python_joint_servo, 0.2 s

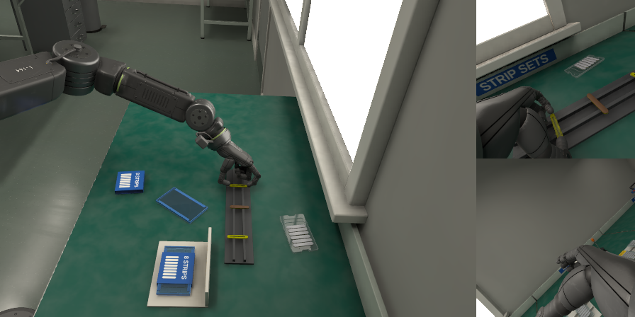R joints 46 42 -32 120 82 -38 74, 486 -30 322, -15 98 -10, 98 16 8, 81, tips 13 -10 103, 18 89 104, 3 90 105, -11 90 102, -24 88 86. L joints 97 125 -115 78 110 -32 2, 199 734 13, 28 -20 -94, -57 -82 0, 25, tips 13 -13 91, 13 -65 92, 5 -36 58, -8 -35 52, -18 -34 46. Torso joints 645. Base. Camera 740 303 630, -63 49 -61, 58 81 5
right.servo_j([0.806, 0.740, -0.551, 2.101, 1.435, -0.657, 1.300])
right.gripper.move(0.081)
right.move_thumb(0.013, -0.010, 0.103)
right.move_index(0.018, 0.089, 0.104)
right.move_middle(0.003, 0.090, 0.105)
right.move_ring(-0.011, 0.090, 0.102)
right.move_little(-0.024, 0.088, 0.086)
left.servo_j([1.695, 2.189, -2.007, 1.361, 1.920, -0.555, 0.029])
left.gripper.move(0.025)
left.move_thumb(0.013, -0.013, 0.091)
left.move_index(0.013, -0.065, 0.092)
left.move_middle(0.005, -0.036, 0.058)
left.move_ring(-0.008, -0.035, 0.052)
left.move_little(-0.018, -0.034, 0.046)
torso.move(0.645)
base.move(0.000, 0.000, 0.000)

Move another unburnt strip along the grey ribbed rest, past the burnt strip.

left.servo_j([1.696, 2.188, -2.008, 1.360, 1.920, -0.554, 0.029])
left.gripper.move(0.026)
left.move_thumb(0.012, -0.012, 0.091)
left.move_index(0.013, -0.067, 0.092)
left.move_ring(-0.008, -0.035, 0.051)
